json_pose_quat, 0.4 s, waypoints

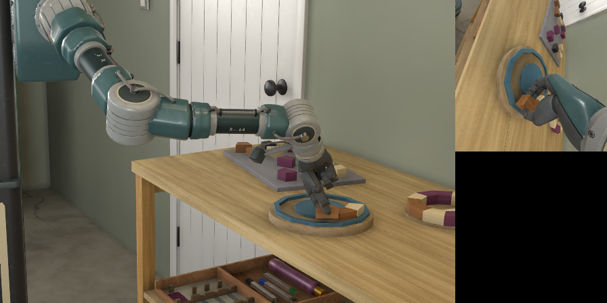R 548 -464 55, 37 -25 -89, 26 95 -15, 27, tips 15 25 124, 24 67 125, 7 67 125, -10 42 56, -22 42 51. Base. Camera -103 -1838 565, 29 92 -25, 95 -30 2
{"arm": {"position": [0.548, -0.464, 0.055], "rotation": [0.206, 0.114, 0.966, -0.104], "gripper": 0.027, "thumb": [0.015, 0.025, 0.124], "index": [0.024, 0.067, 0.125], "middle": [0.007, 0.067, 0.125], "ring": [-0.010, 0.042, 0.056], "little": [-0.022, 0.042, 0.051]}, "base": [0.000, 0.000, 0.000]}

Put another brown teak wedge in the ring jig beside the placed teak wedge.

{"arm": {"position": [0.552, -0.456, 0.047], "rotation": [0.209, 0.117, 0.966, -0.091], "gripper": 0.012, "thumb": [0.017, 0.044, 0.119], "index": [0.023, 0.057, 0.122], "middle": [0.006, 0.057, 0.122], "ring": [-0.011, 0.042, 0.056], "little": [-0.021, 0.041, 0.052]}}
